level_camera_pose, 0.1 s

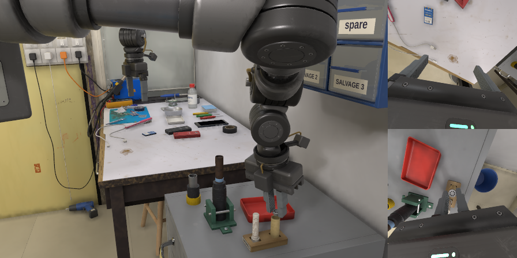R 168 377 626, 15 98 15, 69 1 -73, 18. L -213 222 1170, 0 100 0, 55 0 -83, 110. Base. Camera 460, -1 29 96, 100 3 0
R542594406515598515569501427018 L447555543500600500555500417110 B500500500

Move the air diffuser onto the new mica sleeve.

R542595406515598515569501427015
